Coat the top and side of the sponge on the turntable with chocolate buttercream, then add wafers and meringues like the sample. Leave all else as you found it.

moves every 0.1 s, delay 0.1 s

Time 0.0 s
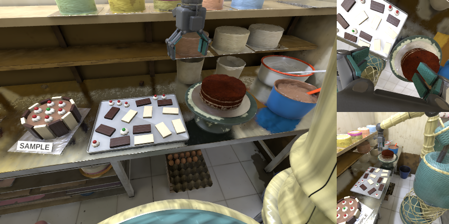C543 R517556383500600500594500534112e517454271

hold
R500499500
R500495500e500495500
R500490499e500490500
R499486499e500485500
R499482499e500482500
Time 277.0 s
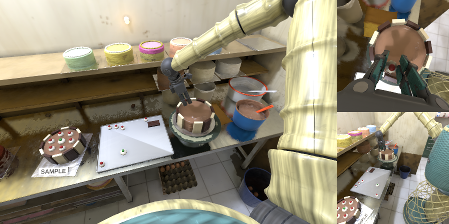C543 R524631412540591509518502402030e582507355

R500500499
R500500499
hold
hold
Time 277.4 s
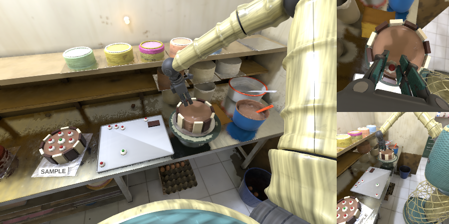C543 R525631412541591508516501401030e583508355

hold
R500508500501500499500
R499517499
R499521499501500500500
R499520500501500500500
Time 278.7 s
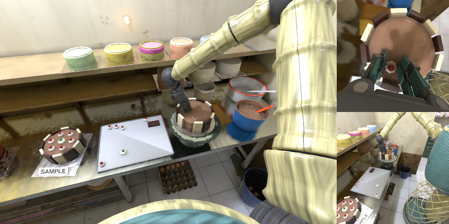C543 R525643412541591509516503401038e579512359

R500492500
R499483500501500500500
R494474501502499500500
R488470503503499500505
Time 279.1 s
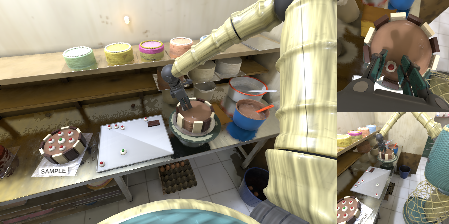C543 R525638412541591510516504401038e580511358

R475478509507499501500
R462491514510499502509
R454503517510499504500
R452512518509498505504
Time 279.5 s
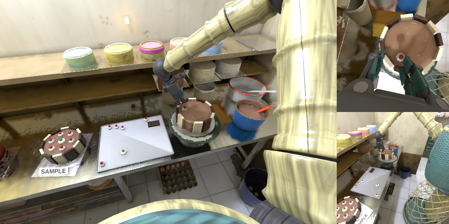C543 R512630417539590521518515403047e574506356

R454521517507497506500
R457527516505496508500
R461534514501496509500
R465540513498496510504
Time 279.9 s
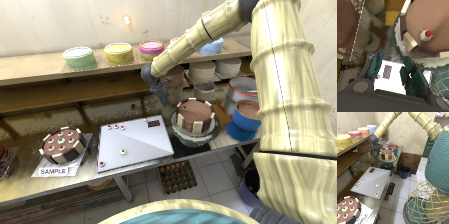C543 R493640424529591530519525405051e560512362

R470545511496496511500
R474548509494496511500
R479550508492496511500
R481551507490496511500
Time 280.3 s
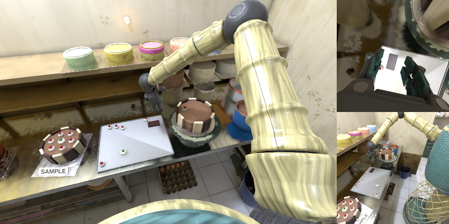C543 R479659428514596523521520404055e556528370

R485552506489496511500
R488551505489497510500
R491542503491498508500
R494531502493499507500
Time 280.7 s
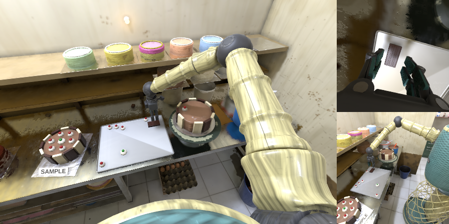C543 R473681430500600507524507403055e557551377

R497519500495500505500
R499510500
R500504500
R499501500500500501500
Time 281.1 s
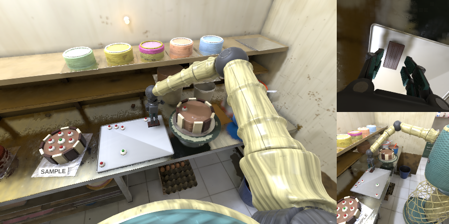C543 R471688431495600501524502403055e559563379

hold
hold
R500508499e494502501
R499516499e494507501
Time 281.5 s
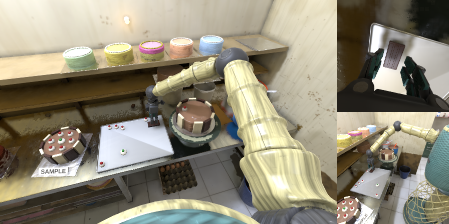C543 R471689431494600501524502403055e559563379

R499519499
R499518500500499500500
R500514500
R500509500
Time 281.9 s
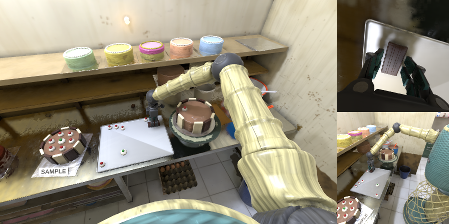C543 R471697431494600500525502403055e557568380

hold
hold
R500499500500500500487
hold
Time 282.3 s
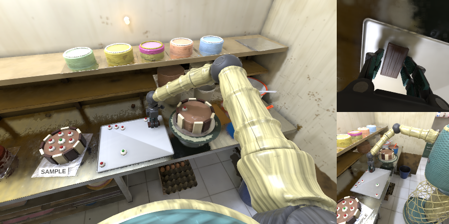C543 R471699431494600501525502403055e556570380

hold
R499500499
R499499499
R500492500500500500493
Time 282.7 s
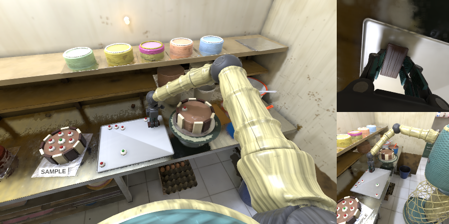C543 R471699431494600500525502403046e556570380

R501483500500500499504
R503469496500499497500
R505459491500498495500
R508457483499495490500
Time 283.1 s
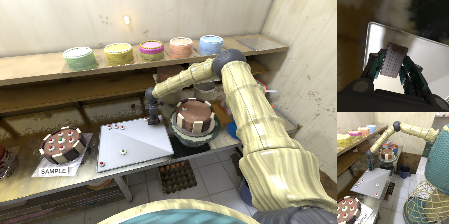C543 R472687429497600501526502404046e558560379

R510462475498492485500
R511467473499491483500e481463493
R512470473500491483500e480462491
R513472473501490483500
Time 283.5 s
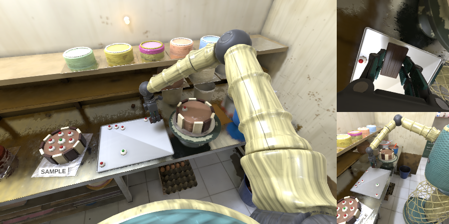C543 R477674420517599501537495407046e555548377

R514474474502490483500
R514476475503490483500
R513478476504490483500
R514480477505490484500
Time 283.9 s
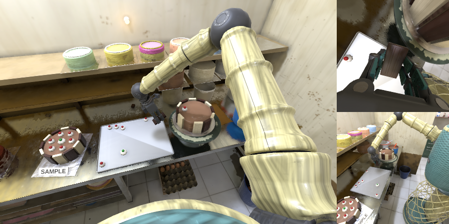C543 R483663409539592510548489413046e547533372

R515481477506489485500
R516483477507489485500
R516486478508489485500
R515488479509489486500
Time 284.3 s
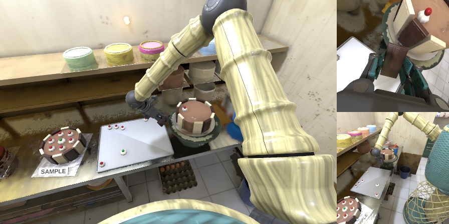C543 R490656399554579527559486421046e537521366

R516489480510490487500
R517490481511490488500
R517492480511489489500
R517494481512489490500
